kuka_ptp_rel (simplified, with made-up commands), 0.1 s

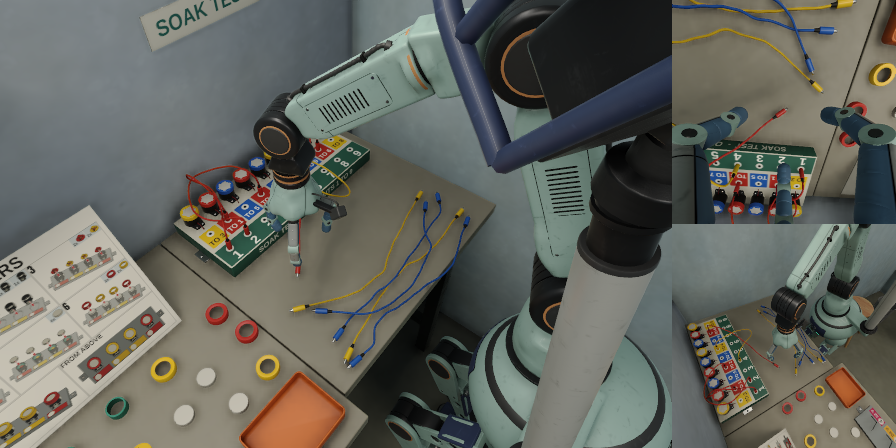R joints -19 8 107 -3 55 -47, 397 141 136, -1 2 -100, 39 92 1, 92, tips 0 -54 147, 47 27 146, -46 27 147. Torso joints 169. Base. Camera -1 489 781, 43 -49 -76, -77 -64 -3

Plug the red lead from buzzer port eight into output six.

PTP_REL {A1 0.83, A2 2.76, A3 -1.43, A4 0.45, A5 -1.31, A6 -0.45}
GRIP(92.0)
